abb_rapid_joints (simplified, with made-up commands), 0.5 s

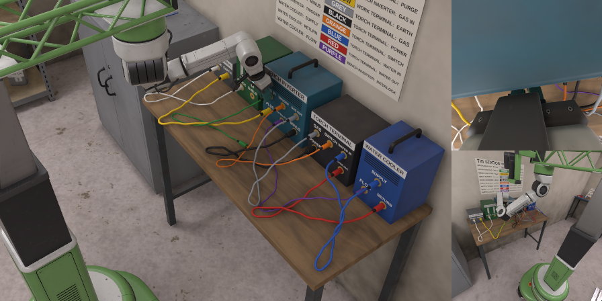R joints -65 48 79 103 -42 -88 -21, 833 50 953, 35 -3 -94, -9 -100 0, 14. Torso joints 542. Base. Camera -205 -1037 2085, 45 58 -68, 78 -63 -2
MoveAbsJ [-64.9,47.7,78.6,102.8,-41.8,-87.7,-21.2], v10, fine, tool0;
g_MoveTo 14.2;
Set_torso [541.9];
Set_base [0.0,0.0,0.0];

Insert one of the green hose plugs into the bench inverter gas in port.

MoveAbsJ [-64.9,47.6,78.6,102.8,-41.8,-87.7,-21.2], v10, fine, tool0;
g_MoveTo 29.7;
Set_base [-0.3,0.0,0.0];
